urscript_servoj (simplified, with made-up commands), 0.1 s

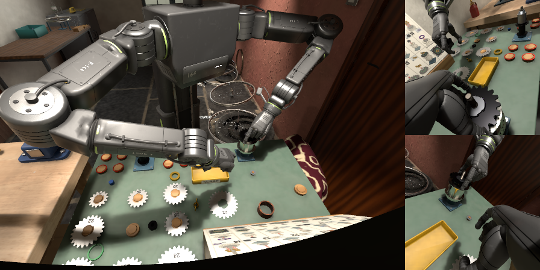R joints 79 62 -106 122 97 -38 -23, 359 -129 932, -20 5 -98, 26 97 0, 33, tips 13 8 92, 13 71 93, 5 37 62, -8 34 55, -18 33 50. L joints 89 52 -126 129 77 -24 10, 307 76 918, -29 -10 -95, -35 94 1, 50, tips 13 3 104, 12 -82 105, 5 -38 53, -9 -35 47, -18 -35 43. Torso joints 788. Base. Camera 637 -395 1404, -60 44 -66, 59 80 0
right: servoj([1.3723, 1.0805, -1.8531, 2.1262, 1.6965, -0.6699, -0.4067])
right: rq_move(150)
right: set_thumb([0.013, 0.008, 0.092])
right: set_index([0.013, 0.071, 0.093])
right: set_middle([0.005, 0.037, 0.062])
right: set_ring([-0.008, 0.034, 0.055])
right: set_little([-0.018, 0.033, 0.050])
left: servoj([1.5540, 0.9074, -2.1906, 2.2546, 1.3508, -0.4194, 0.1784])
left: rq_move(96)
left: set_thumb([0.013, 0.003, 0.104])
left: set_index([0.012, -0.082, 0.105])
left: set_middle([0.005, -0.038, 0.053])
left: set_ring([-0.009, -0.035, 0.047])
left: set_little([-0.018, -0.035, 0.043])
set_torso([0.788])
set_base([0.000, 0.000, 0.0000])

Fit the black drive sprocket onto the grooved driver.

right: set_thumb([0.012, 0.008, 0.092])
right: set_index([0.013, 0.070, 0.092])
right: set_middle([0.006, 0.037, 0.062])
right: set_little([-0.017, 0.033, 0.049])
left: servoj([1.5434, 0.9040, -2.1914, 2.2462, 1.3411, -0.4139, 0.1796])
left: rq_move(143)
left: set_thumb([0.012, -0.010, 0.106])
left: set_index([0.013, -0.070, 0.107])
